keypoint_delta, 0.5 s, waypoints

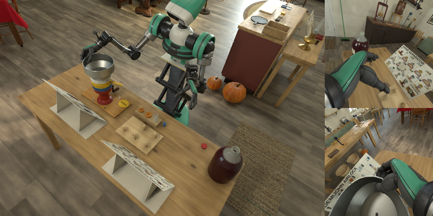R -448 838 1135, -16 59 -79, -93 18 32, 23, tips 15 27 125, 21 66 125, 4 64 125, -12 64 122, -28 65 109. L 200 842 818, -60 59 -54, -68 0 74, 96, tips 15 12 123, 21 -106 124, 4 -106 125, -13 -107 122, -28 -104 102. Base. Camera 1182, 7 74 67, 100 -9 0

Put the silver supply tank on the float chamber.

R499466501497500502505499499t500501500i500499500m500501500r500501500l500502500 L500500500
